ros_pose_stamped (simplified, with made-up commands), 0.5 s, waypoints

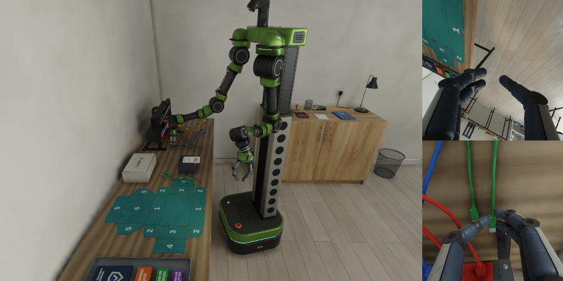R 576 -310 820, 11 -1 -99, 24 97 2, 7, tips 0 -13 145, 12 10 146, -12 12 147. L 281 427 961, 33 34 -88, -94 6 -33, 22, tips 0 20 146, 12 -19 147, -12 -19 147. Base. Camera 662 1357 1706, -21 -86 -46, -97 24 -1
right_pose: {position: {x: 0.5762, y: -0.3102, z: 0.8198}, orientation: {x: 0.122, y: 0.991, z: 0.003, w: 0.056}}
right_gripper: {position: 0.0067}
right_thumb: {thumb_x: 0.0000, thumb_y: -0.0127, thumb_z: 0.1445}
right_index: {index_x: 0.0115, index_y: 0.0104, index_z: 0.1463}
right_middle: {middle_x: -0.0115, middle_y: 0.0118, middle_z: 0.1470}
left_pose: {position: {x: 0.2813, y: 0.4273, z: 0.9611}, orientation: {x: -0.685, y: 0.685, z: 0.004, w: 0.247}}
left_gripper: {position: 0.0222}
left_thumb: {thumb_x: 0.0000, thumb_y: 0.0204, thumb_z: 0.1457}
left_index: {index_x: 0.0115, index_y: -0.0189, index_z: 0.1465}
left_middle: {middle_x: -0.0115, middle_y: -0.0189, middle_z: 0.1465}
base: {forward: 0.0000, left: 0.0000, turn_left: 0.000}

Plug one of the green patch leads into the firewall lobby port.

right_pose: {position: {x: 0.5650, y: -0.3031, z: 0.9123}, orientation: {x: 0.132, y: 0.983, z: -0.022, w: 0.127}}
right_gripper: {position: 0.0000}
right_thumb: {thumb_x: 0.0000, thumb_y: 0.0019, thumb_z: 0.1384}
right_index: {index_x: 0.0115, index_y: 0.0001, index_z: 0.1421}
right_middle: {middle_x: -0.0115, middle_y: -0.0020, middle_z: 0.1416}
left_gripper: {position: 0.0218}
left_thumb: {thumb_x: 0.0000, thumb_y: 0.0200, thumb_z: 0.1458}
left_index: {index_x: 0.0115, index_y: -0.0187, index_z: 0.1468}
left_middle: {middle_x: -0.0115, middle_y: -0.0187, middle_z: 0.1468}
